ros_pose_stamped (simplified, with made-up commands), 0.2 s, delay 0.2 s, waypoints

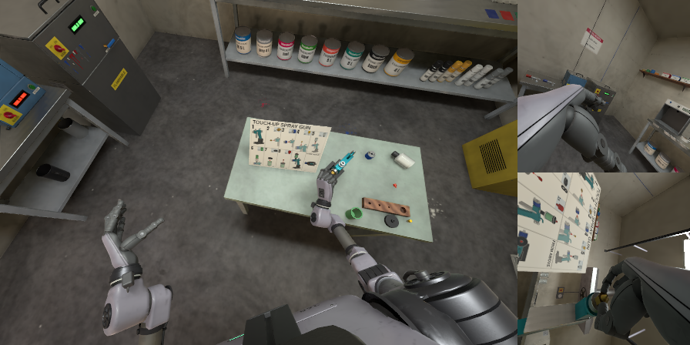R 384 -441 198, 45 -89 1, 73 37 58, 7, tips 15 31 108, 22 60 110, 5 45 63, -12 43 56, -28 40 51. L 384 286 452, 78 -52 -36, -61 -77 -22, 96, tips 15 12 123, 26 -105 124, 5 -106 125, -16 -106 122, -40 -102 103. Base. Head -18 69. Camera 213 -17 958, 34 -11 -93, -31 -95 0
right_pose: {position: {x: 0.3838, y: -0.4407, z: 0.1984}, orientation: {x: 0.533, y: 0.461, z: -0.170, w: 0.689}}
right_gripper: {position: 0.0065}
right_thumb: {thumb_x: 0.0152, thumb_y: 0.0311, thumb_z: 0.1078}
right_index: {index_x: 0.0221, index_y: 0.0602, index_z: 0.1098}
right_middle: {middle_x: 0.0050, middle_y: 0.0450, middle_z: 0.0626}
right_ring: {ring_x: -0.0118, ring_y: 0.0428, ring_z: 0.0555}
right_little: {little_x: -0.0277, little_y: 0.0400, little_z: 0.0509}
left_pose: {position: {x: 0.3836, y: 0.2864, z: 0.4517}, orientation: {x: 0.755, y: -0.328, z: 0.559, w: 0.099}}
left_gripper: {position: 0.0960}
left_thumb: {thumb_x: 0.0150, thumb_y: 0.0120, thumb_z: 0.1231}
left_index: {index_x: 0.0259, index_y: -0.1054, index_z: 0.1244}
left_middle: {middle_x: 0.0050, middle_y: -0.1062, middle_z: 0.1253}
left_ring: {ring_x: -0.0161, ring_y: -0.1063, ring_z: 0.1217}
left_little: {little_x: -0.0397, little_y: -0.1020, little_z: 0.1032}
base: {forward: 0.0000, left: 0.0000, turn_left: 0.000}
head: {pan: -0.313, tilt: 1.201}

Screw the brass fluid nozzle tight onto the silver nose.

right_pose: {position: {x: 0.3803, y: -0.4417, z: 0.1970}, orientation: {x: 0.641, y: 0.269, z: 0.043, w: 0.717}}
right_gripper: {position: 0.0000}
right_thumb: {thumb_x: 0.0157, thumb_y: 0.0371, thumb_z: 0.1059}
right_index: {index_x: 0.0210, index_y: 0.0510, index_z: 0.1053}
right_middle: {middle_x: 0.0050, middle_y: 0.0448, middle_z: 0.0630}
right_ring: {ring_x: -0.0115, ring_y: 0.0417, ring_z: 0.0565}
right_little: {little_x: -0.0272, little_y: 0.0389, little_z: 0.0520}
left_pose: {position: {x: 0.3836, y: 0.2862, z: 0.4514}, orientation: {x: 0.757, y: -0.326, z: 0.558, w: 0.100}}
base: {forward: 0.0004, left: -0.0005, turn_left: 0.000}
head: {pan: -0.311, tilt: 1.200}
